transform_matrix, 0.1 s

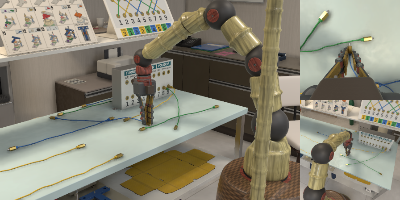R 594 21 841, -8 2 -100, 22 98 0, 13. Base. Camera -499 1280 1467, 62 -73 -30, -76 -65 0
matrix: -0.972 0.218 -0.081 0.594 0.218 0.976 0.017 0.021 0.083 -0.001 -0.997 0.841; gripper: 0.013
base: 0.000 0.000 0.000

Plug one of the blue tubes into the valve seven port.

matrix: -0.973 0.216 -0.085 0.593 0.215 0.976 0.021 0.021 0.088 0.003 -0.996 0.843; gripper: 0.000
